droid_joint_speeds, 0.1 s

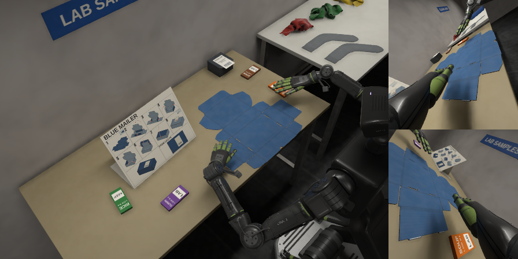R joints 36 52 -20 89 89 -61 -44, 561 -304 906, 30 17 -94, 59 74 32, 28, tips 56 104 75, 26 140 101, 5 153 102, -18 145 97, -39 121 88. L joints 31 51 -19 93 94 -66 -45, 512 259 883, 16 -26 -95, -50 81 -30, 28, tips 56 -104 75, 26 -140 101, 4 -153 102, -18 -145 97, -39 -120 89. Torso joints 369. Base. Camera -117 914 2186, 51 -40 -76, -68 -73 -7

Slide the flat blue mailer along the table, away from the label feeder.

[-0.28, -0.02, 0.30, -0.06, 0.30, -0.38, -0.30, 0.71, 0.000, 0.000, 0.000, 0.000, 0.000, 0.000, 0.000, 0.000, 0.000, 0.000, 0.000, 0.000, 0.000, 0.000, 0.000, 0.01, 0.00, 0.00, 0.01, 0.00, -0.01, 0.01, 0.71, 0.000, 0.000, 0.000, 0.000, 0.000, 0.000, 0.000, 0.000, 0.000, 0.000, 0.000, 0.000, 0.000, 0.000, 0.000, -0.005, 0.000, 0.000, 0.00]
